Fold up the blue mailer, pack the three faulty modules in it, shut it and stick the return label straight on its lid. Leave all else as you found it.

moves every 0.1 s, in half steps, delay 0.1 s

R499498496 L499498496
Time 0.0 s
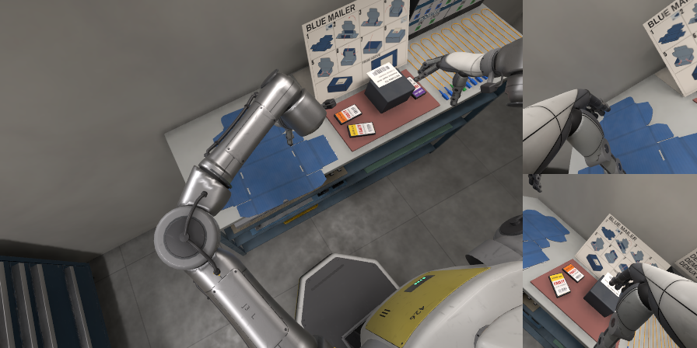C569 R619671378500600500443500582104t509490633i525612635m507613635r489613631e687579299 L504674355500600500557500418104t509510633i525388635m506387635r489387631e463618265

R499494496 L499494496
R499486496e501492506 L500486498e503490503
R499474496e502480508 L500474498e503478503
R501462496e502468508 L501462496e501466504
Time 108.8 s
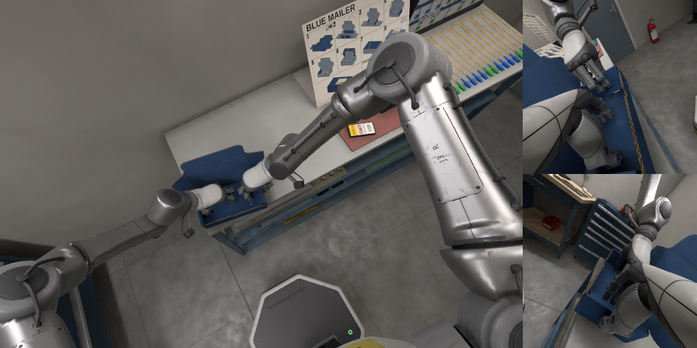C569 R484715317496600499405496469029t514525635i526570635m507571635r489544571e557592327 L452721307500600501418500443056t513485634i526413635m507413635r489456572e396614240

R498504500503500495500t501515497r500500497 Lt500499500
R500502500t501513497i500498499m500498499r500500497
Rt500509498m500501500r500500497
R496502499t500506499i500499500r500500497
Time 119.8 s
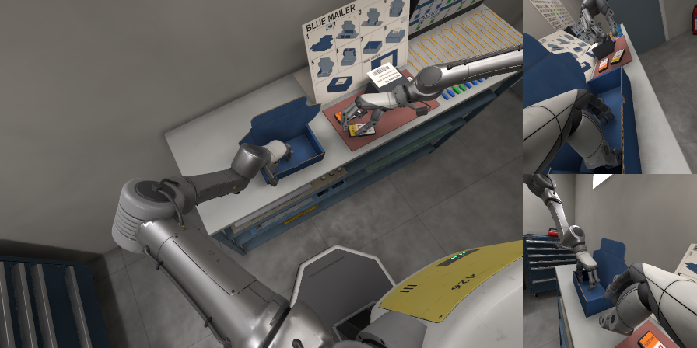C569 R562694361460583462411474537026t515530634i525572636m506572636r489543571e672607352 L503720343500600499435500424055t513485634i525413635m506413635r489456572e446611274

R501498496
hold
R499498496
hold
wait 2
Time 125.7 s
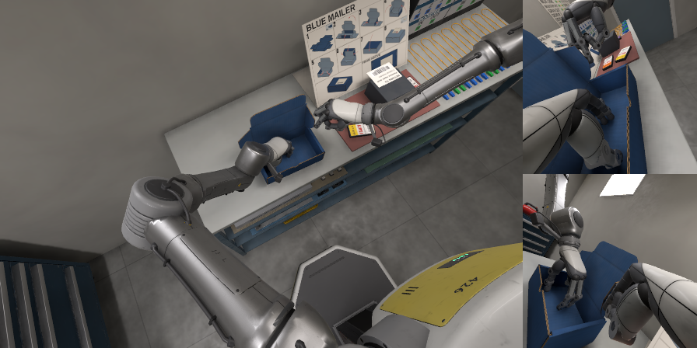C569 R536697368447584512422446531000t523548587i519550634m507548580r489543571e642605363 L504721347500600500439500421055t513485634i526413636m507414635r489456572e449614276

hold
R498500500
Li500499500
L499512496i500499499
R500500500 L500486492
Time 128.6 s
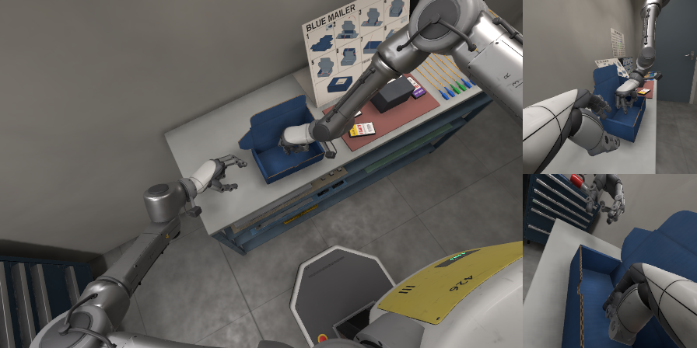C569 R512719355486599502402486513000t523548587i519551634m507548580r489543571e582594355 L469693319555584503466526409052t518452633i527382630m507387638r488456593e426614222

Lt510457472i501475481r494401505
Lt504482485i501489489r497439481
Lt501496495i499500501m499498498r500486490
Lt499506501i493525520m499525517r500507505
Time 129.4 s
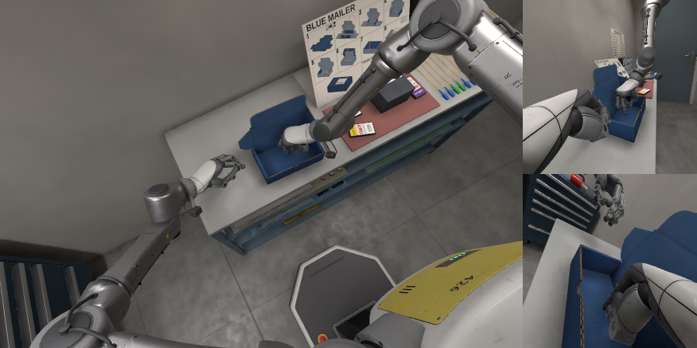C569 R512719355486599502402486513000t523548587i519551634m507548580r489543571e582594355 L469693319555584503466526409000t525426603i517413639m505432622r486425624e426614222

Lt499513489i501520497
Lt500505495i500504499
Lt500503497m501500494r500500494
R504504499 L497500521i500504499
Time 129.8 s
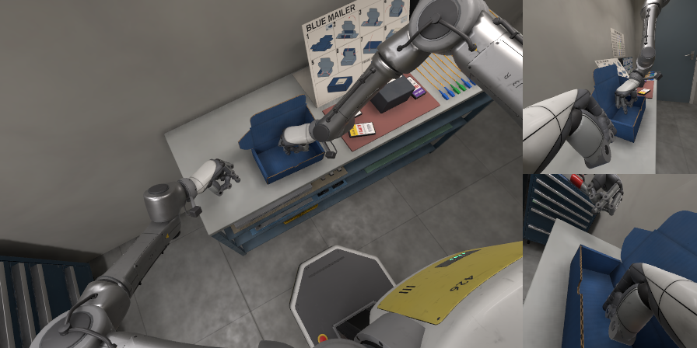C569 R512719355486599502402486513000t523548587i519551634m507548580r489543571e582594355 L469693319555584503466526409000t523449588i518445635m506453585r489457576e426614222

R503514497 L483502564t500503499i500503499
R503520497 L474502595m500500499
R502520501 L472504604t500501500
R504516501i500501500 L474504603
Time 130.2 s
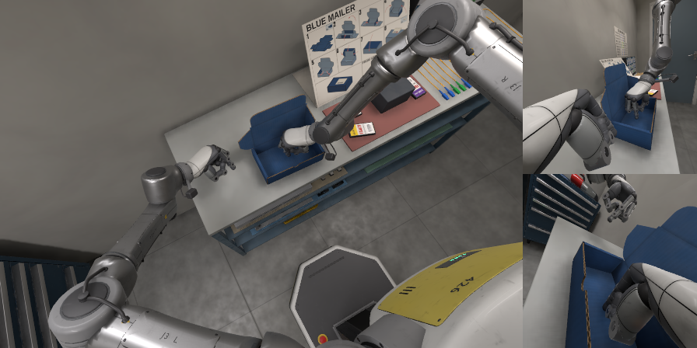C569 R512722355486599502402486513000t523548587i519550634m507548580r489543571e582597355 L465694334555583503466526410000t523452587i519448634m507453580r489457571e429617233

R506516499 L477506600
L501506588
Ri500502501 L538508565
L556510526503496505500
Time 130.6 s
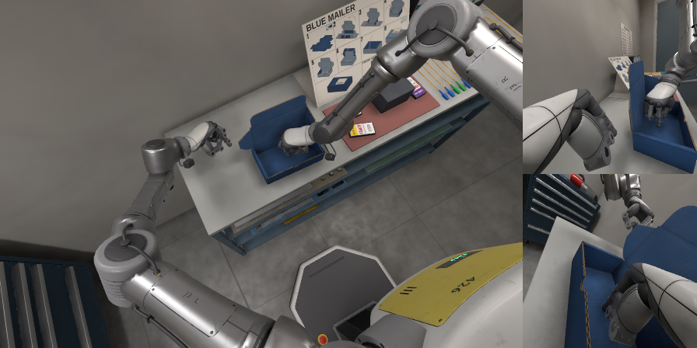C569 R512722355485599502402485513000t522547587i519548633m507548580r489543571e582598355 L463696354555583503466526410000t523452587i519448634m507453580r489457571e437623254

Ri499504501 L553504481511494512500
Ri499505502 L548502451519492518500
L548500443527490524500
Ri499505502 L555500454538486528500i500502500
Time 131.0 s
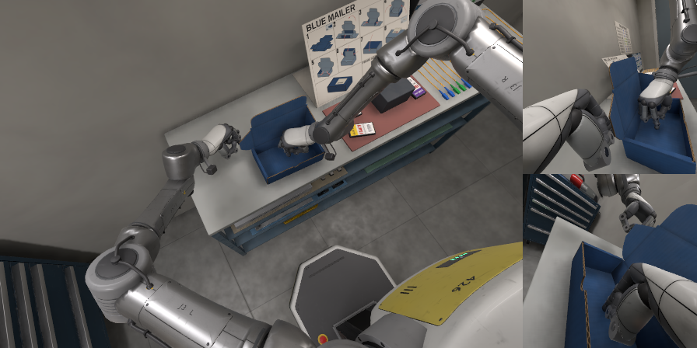C569 R512722355485599502402485513000t522547587i519549633m507548580r489543571e582597355 L473697350546588514467531411000t523452587i519448634m507453580r489457571e434624247

L563498472550482527500
Ri498506502 L563498489555476522500
Ri498507502 L557496507551468514500i500499500
Ri498508502 L546498522541462507500
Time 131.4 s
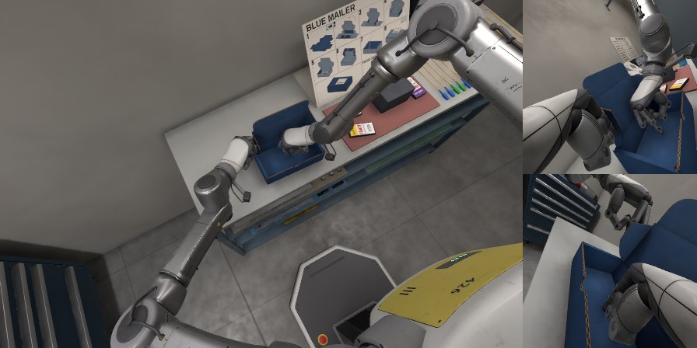C569 R512722355485599502402485513000t523548587i519549634m507548580r489543571e582597355 L484697347524583550472555421000t522453587i519451633m507453580r489457571e438646224

L540500536527464502500
L529504542516468498500
Ri498508502 L519506545512474497500
Ri498509503 L509508539508480498500m499499501
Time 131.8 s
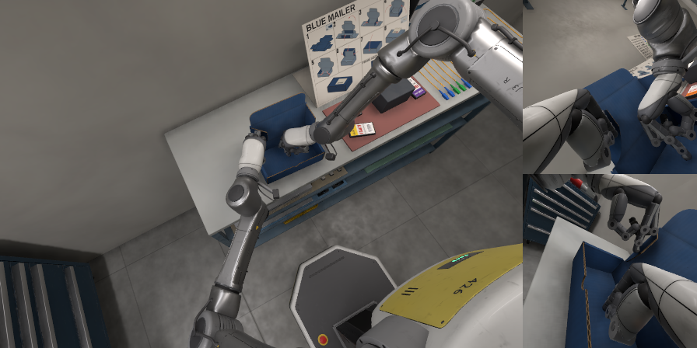C569 R512722355485599502402485513000t522547587i519550634m507548580r489543571e582598355 L490696354509573568491569428000t522453587i519452633m507453580r489457571e464677217

L505508530
L500504502500504500500i499496501
Ri498510503 L492496457492522502500
L477494430482538500500i499495502m501500500
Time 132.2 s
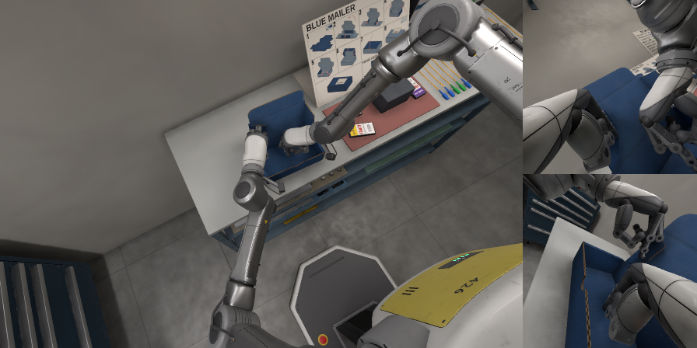C569 R512722355485599502402485513000t522548587i519550634m507548580r489543571e582598355 L491696357507572569493570429000t522453587i519451633m506453581r489457571e473683220

L453500433466548496500
L442504455464542494500
L458500479479522497500i500499500
hold
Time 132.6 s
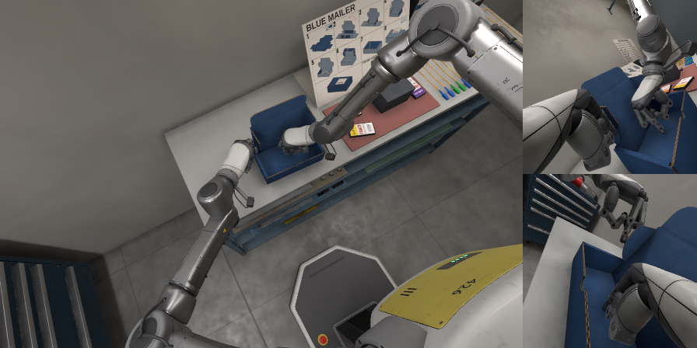C569 R512722355485599502402485513000t523548587i519549634m507548580r489543571e582598355 L482697344525583549472555421000t522452587i518448635m507453581r489457571e441653219

L501498498
Ri498511503
Li500498501
hold
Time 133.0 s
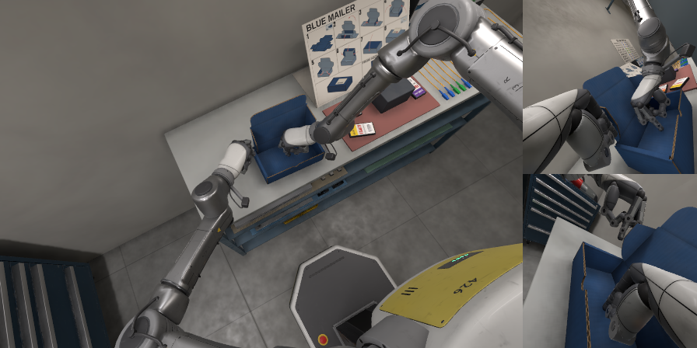C569 R512722355485599502402485513000t523548587i519551634m507548580r489543571e582597355 L481697344526584548471554421000t522453587i519451634m507453581r489457571e439649219

Ri498512503
R504504499i497513504 L496500493
R504480501i497514504 L482498478
R501446504i497515504 L475496459499498502500
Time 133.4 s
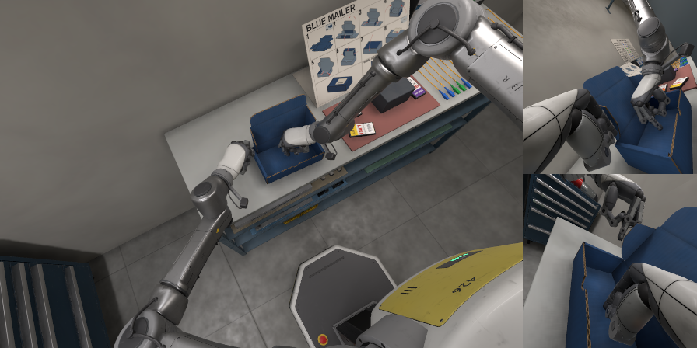C569 R512721355486599502402486513000t523548587i517558636m507548580r489543571e582597355 L480697343526584548471554421000t522452587i519449634m507453581r489457571e438648219

R501414498i501494499 L479492439496498507500
R520410479500496500500i502488497e502416493 L488492427495498512500
R548428451500486500500i502487497 L494492423495498512500
R574450441501478498500 L495494439494498510500
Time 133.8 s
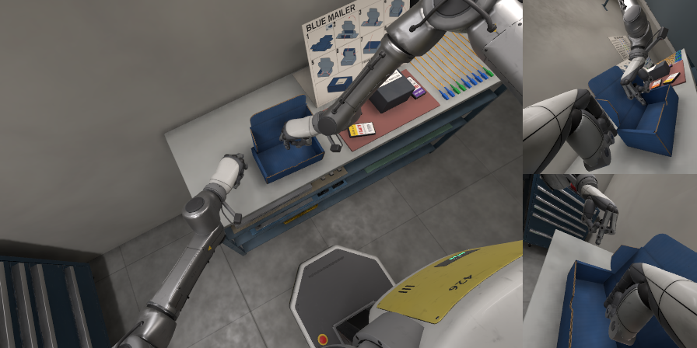C569 R514705352486599502402486511000t523548587i518556636m507548580r489543571e582581354 L475696329520587546469550419000t522452587i519449634m507453581r489457571e435643208

R589462450501472498500 L499496471
R595472475500464498500
R601484508500458498500
R605496532501452498500
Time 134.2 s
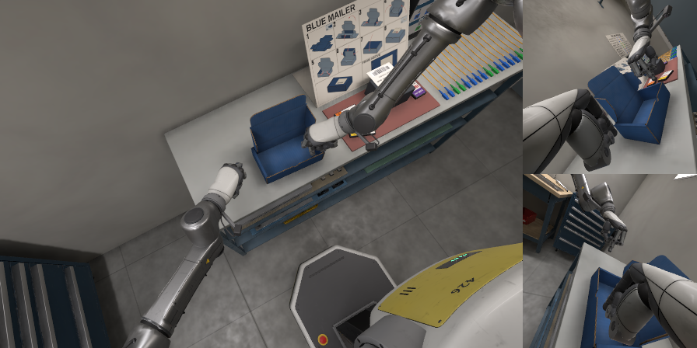C569 R533697344487599500402487488000t523548587i519552635m507548580r489543571e596571358 L474695324517588544468547418000t522452587i519449634m507453581r489457571e434639202

R603504541501448498500
R593508545503446495500e710618517
R583512552505446495500e666632498
R572514548505446495500
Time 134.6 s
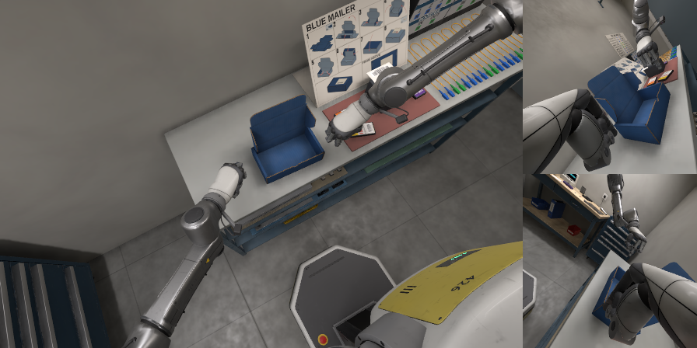C569 R553698353490599498413491451000t523548587i519552634m507548580r489543571e634584364 L474695324517588544468547418000t522452587i519449634m507453581r489457571e434639201

R560516543503446497500
R553516539501444498500
R550516537501444496500e488538501
R550516535503446495500e472526505
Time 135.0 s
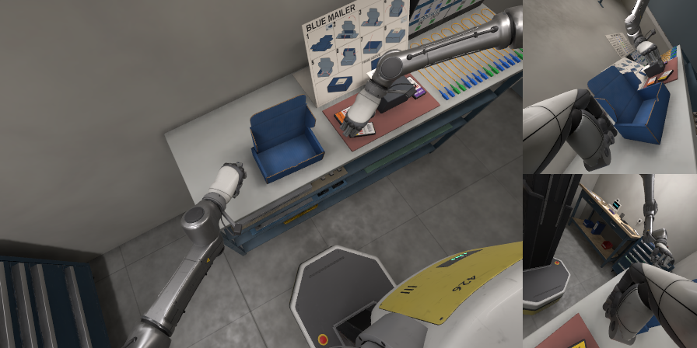C569 R565701362493600497440494420000t523548587i519552634m507548580r489543571e648601362 L474696324517588544468547418000t522452587i519449634m507453581r489457571e434639202

R552516535505446495500e468520506
R552516537505444495500e463520507
R552516537503444495500e464516505
R550518537503446495500
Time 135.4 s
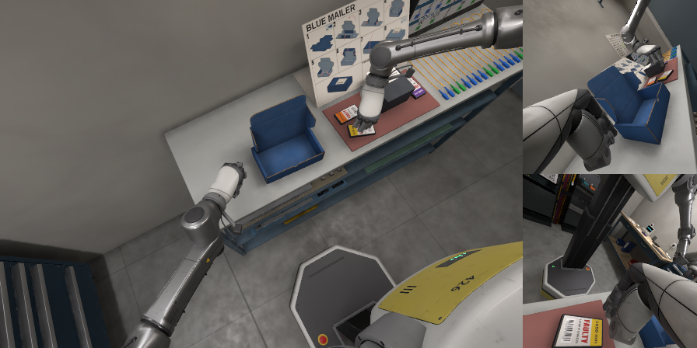C569 R576705370496600498477497403000t523548587i519552634m507548580r489543571e644605363 L475696324517588544468547418000t522452587i519449634m507453581r489457571e434639202

R548520536505448495500
R539520525505458495500
R521510511
R507504502501494498500
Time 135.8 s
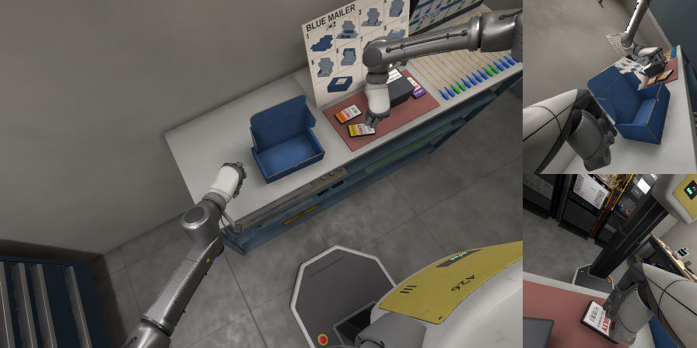C569 R585709377499600499510499400000t523548587i519552634m507548580r489543571e639609363 L474696324517588544468547418000t522452587i519449634m507453581r489457571e434639201

hold
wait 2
R501498498
hold
R503498497
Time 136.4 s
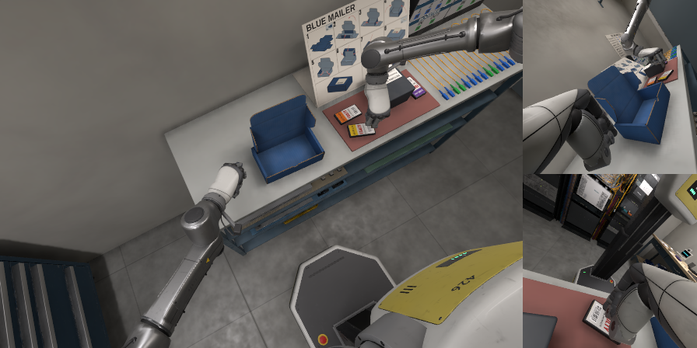C569 R585709377500600500511500401000t523548587i519552634m507548580r489543571e638609363 L474696324517588544468547418000t522452587i519449634m507453581r489457571e434639201

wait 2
R501498498
hold
Rt499500507i499508502m500499503r500500501
Rt496494529i500527505m499503521r500499512
Rt491470545i502543504m498526545r499510541
Rt488451539i505549499m499552549r498541557
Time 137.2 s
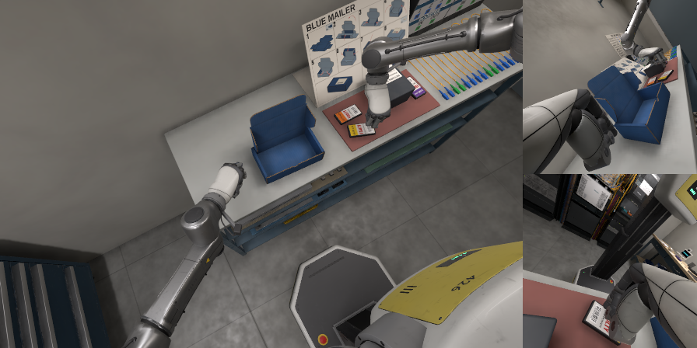C569 R585709377500600500511500401000t522548596i518560637m507547586r489543574e638609363 L474696324517588544468547418000t522452587i519449634m507453581r489457571e434639201

Rt490449519i506534496m501554532r498561547
Rt495470503i505520496m502537511r501554521
Rt498487498m501520501r502530502
Rt499495499m500511500r501516498
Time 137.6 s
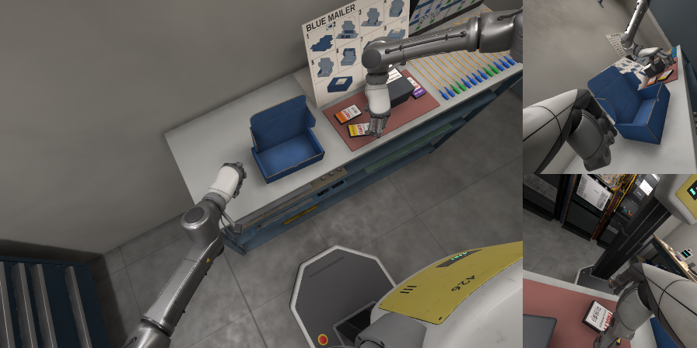C569 R585709377500600500511500401093t509495634i524607636m506602635r487597633e638609363 L474696324517588544468547418000t522452587i519449634m507453581r489457571e434639201

Rm500507500
Rr500506499
R501502498t501505500i500498500m500495500r500497500
R501514498t501509501i500495500m500491500r500492500
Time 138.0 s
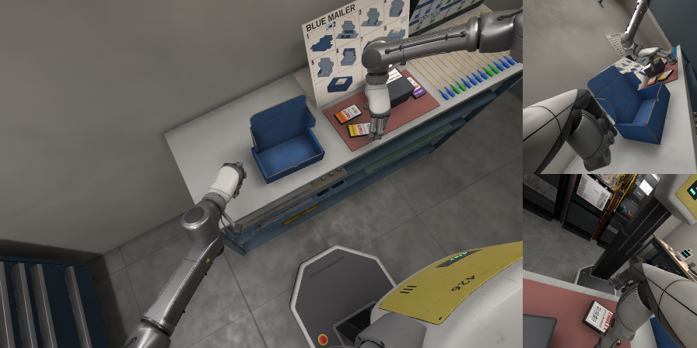C569 R585709377500600500511500401104t509490633i525611635m506613635r488612631e638609363 L474696324517588544468547418000t522452587i519449634m507453581r489457571e434639201

R501522498t502511500i500492500m500489500r500489500
R501524498t502511500i500494499m500489500r500489500
R500522500t502511500m500489500r500489500e480516501
R500520500t502511500i500496499m500489500r500489500
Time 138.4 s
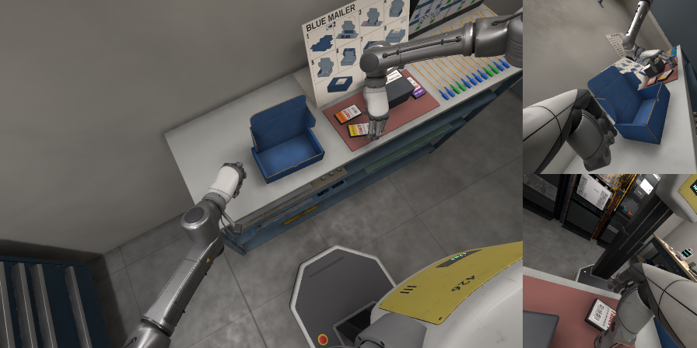C569 R585713376500600499511499401083t511502634i524601637m506601635r489601631e637612363 L474696324517588544468547418000t522452587i519449634m507453581r489457571e434639201

R502518500t502511500i500493499m500489500r500489500
R501516498t502511500i500490500m500489500r500489500
R501514498t502511500i500489500m500489500r500489500
R501512498i500489500m500495500r500495500
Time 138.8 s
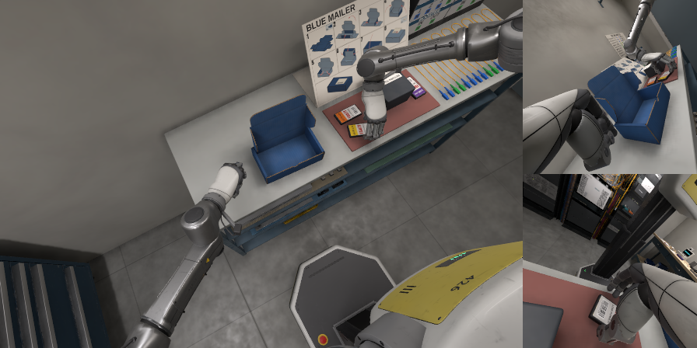C569 R585717377500600499511499401059t513515634i524594635m506587635r489588631e635615363 L474696324517588544468547418000t522452587i519449634m507453581r489457571e434639201

R502508500t500502500i500489500m500495500r500495500
R501506498t500502500i500499500m500499500r500498500
R501504498t501518496i500494499m500493498
Rt503535490i499486497m500490497r500495499
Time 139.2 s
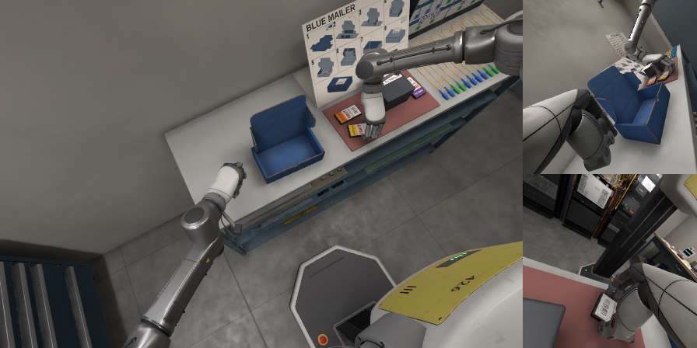C569 R585719377500600500511500401048t513519634i524583636m506582635r489581632e634616363 L474696324517588544468547418000t522452587i519449634m507453581r489457571e434639201

Rt504541487i499481496m500488497r500494499
Rt504540486i499480495m500484496
Rt504537488i499481496
Rt503534490i499483497m499486497
Rt502530492i499486497m499487497r500495499
Rt502525494i499489498m499489498
Rt501521496i499492499m500491498r500497499
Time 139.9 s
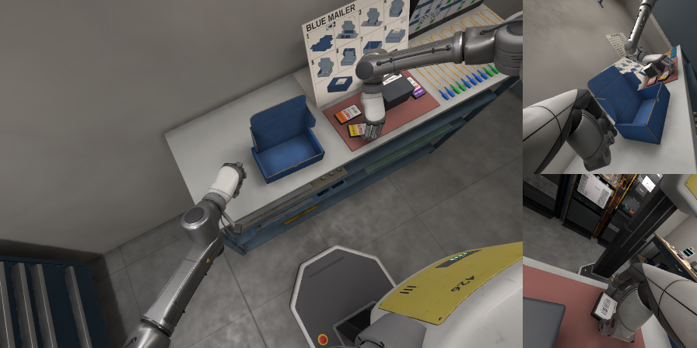C569 R585719377500600500511500401045t514520634i524582635m506581636r489581631e634616363 L474696324517588544468547418000t522452587i519449634m507453581r489457571e434639201

Rt501517497i499494499m500492498
Rt501516497i500495499r500498500
Rt501516497
R502498500t501520496i500493499
R501488498t502525495i499490499m500490498r500496499
R501470498t502526494i499489499m500489498
R502444500t502526494i499489498m500489497e511462503
R504438499t501523495r500498500e508460506
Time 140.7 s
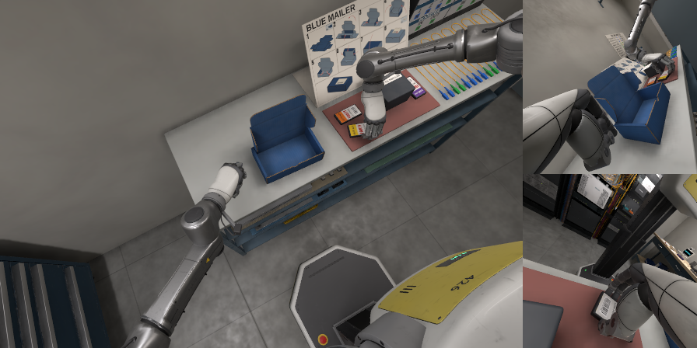C569 R585717377500600500511500401045t514522634i525583635m507582636r489579631e635614363 L474696324517588544468547418000t522452587i519449634m507453581r489457571e434639201

R503462497t501521495i499489498
R501488496t501521496i499490499r500500501
Rt501520496i499491499
Rt501520496 L502500500
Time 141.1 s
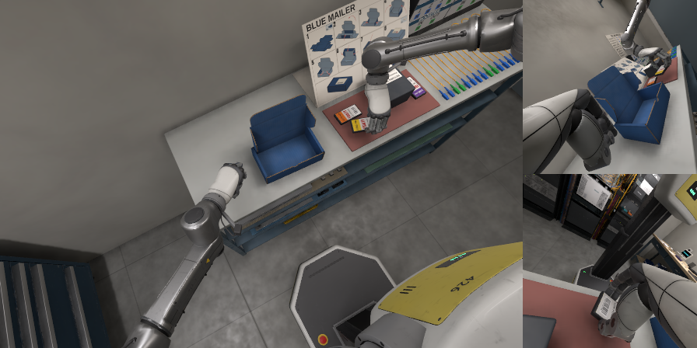C569 R585708377500600500511500401045t514521634i524582635m507582636r489578631e638608364 L474695324517588544468547418000t522452587i519449634m507453581r489457571e434639201

R494494493500508500500t501519496m499489497r500499500
R473484476500528500500t501519496
R454476462500544500500t501518496i500492499
R446478456500550500500t501518496
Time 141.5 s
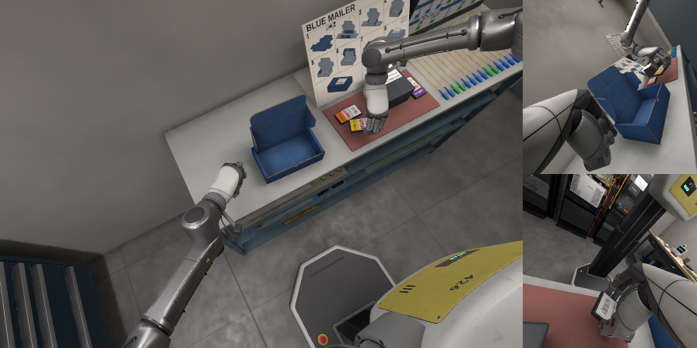C569 R582707375500600500502500400045t514521634i524582635m506582636r489578631e639607364 L474696324517588544468547418000t522452587i519449634m507453581r489457571e434639201

R443482454500552500500t501518496e506484501
R442482455500554502500t501519496e508482500
R442482455500556502500t501519496m500489497e508480500
R441482453499556502500t501519496i499491499e502480500
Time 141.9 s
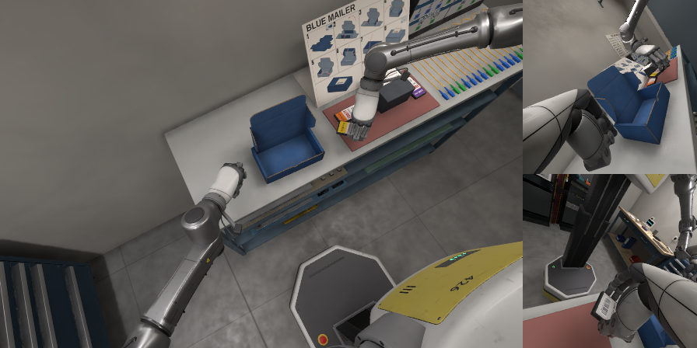C569 R570703366501600500464501407045t514521634i525582635m506582636r489578631e641603364 L474696324517588544468547418000t522452587i519449634m507453581r489457571e434639202

R441484453499554502500t501519496e492478502
R437484452500554502500t501519496e479466505
R432488451500552502500t501519496e460460506
R427488456500544502500t500519496e425442506
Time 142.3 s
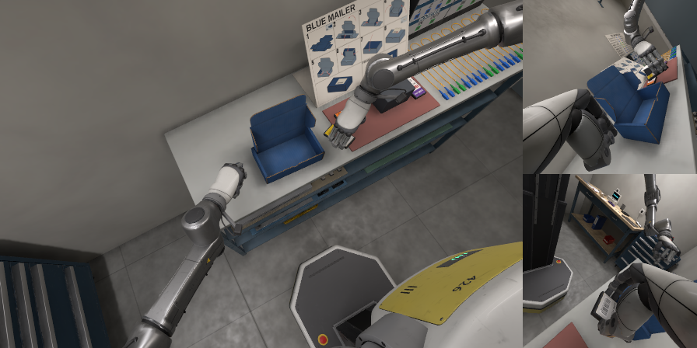C569 R556701356501600500429501429045t514521634i524582636m506582636r489578631e640597364 L475696324517588544468547418000t522452587i519449634m507453581r489457571e434639201

R427498456500538502500t500519496i500492499
R423498455499534502500t500518496
R426498458499530502500t500518496e272388444
R424498469502528501500t500518496r500500501e297428428
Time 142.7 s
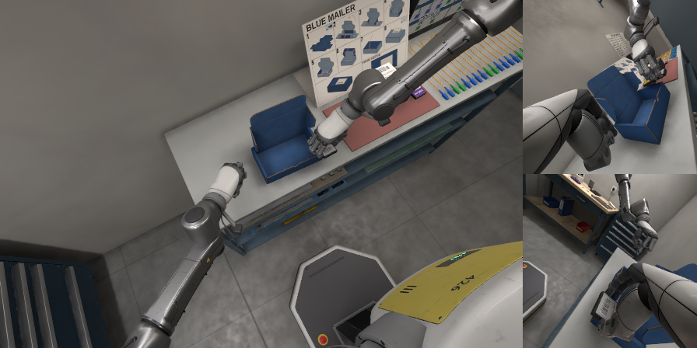C569 R540700347500600499411500454045t514521634i525582636m506582636r489578631e612579363 L475696324517588544468547418000t522452587i519449634m507453581r489457571e434639202

R418504485504526501500t500518496
R413512499502520500500t500518496
R415518515t500519496r500499500
R426526526502502501500t500519496
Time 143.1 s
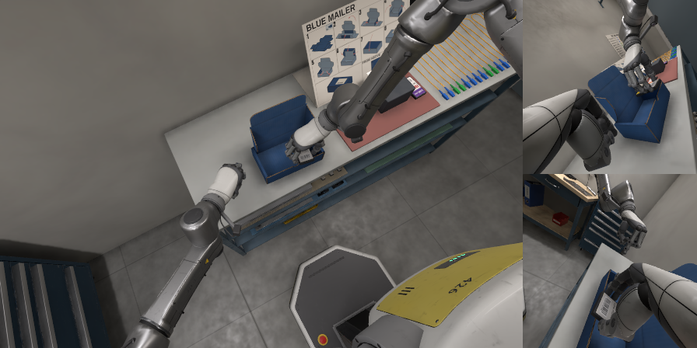C569 R522701343500600499404500471045t514521634i525582636m506582636r489578632e579570350 L474696323517588544468547418000t522452587i519449634m507453581r489457571e434639202

R450540523t500519496
R474556511t500519496
R492564502t500519496
R501562498t500519496
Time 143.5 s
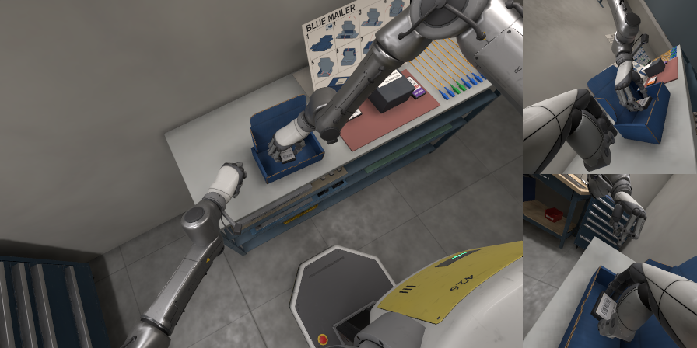C569 R510710348500600500404500472045t514521634i525582636m506582636r489577632e575583351 L474696324517588544468547418000t522452587i519449634m507453581r489457571e434639202

R504546499t500519496
R504528499t500519496m500489496
R504512499t500519496
Rt500518496m500491497
